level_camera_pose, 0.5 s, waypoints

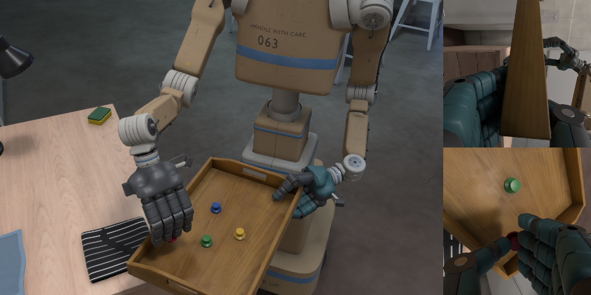R -138 829 747, 25 89 -38, 50 -45 -74, 9, tips 0 -23 179, 43 12 183, 14 12 183, -14 12 183, -43 12 183. L 174 921 951, -91 10 -41, -8 -100 -5, 5, tips 0 14 178, 43 -16 184, 14 -16 184, -14 -16 184, -43 -16 184. Camera 1035, 0 61 80, 100 0 0
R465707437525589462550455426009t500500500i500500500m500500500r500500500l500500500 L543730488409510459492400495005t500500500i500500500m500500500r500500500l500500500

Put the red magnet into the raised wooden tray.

R476715430522593470557463427000t500519493i500492497m500492497r500492497l500492497 L543729488409503459497400498000t500492497i500516493m500515494r500514494l500514494
